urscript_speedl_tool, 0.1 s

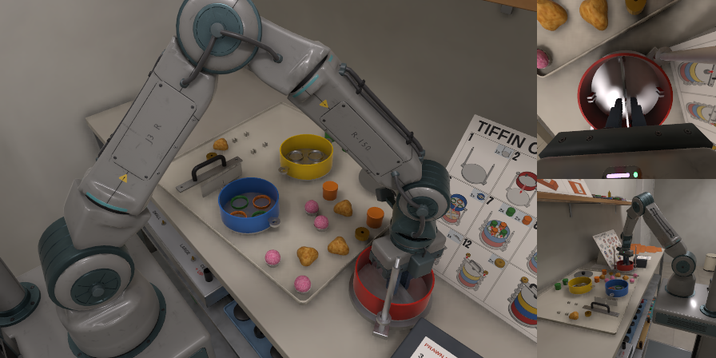R 199 620 433, -1 100 0, 93 1 38, 14. Base. Camera 668, -3 64 77, 100 5 0

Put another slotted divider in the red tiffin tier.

speedl(in_tool([0.004, -0.010, -0.089, 0.00, 0.00, 0.00]), a=5)
rq_move(222)
set_base([0.000, 0.000, 0.00])
